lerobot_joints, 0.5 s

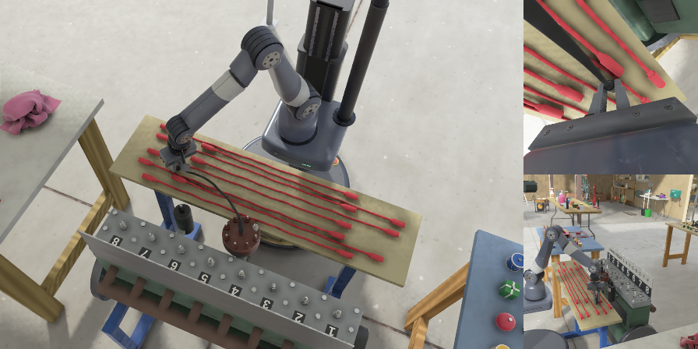R joints 37 33 88 -6 52 -91, 427 -303 35, 5 -15 -99, 84 -53 12, 17. Torso joints 375. Base. Camera 1100 217 1419, -47 -15 -87, -37 93 4
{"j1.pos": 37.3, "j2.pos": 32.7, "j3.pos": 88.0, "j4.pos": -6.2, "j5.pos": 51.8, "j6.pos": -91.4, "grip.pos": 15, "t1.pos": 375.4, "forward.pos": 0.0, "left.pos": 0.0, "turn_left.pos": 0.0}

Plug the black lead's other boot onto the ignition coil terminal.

{"j1.pos": 37.8, "j2.pos": 31.5, "j3.pos": 79.0, "j4.pos": 2.3, "j5.pos": 65.6, "j6.pos": -98.6, "grip.pos": 0, "t1.pos": 375.4, "forward.pos": -0.1, "left.pos": 0.1, "turn_left.pos": 0.0}
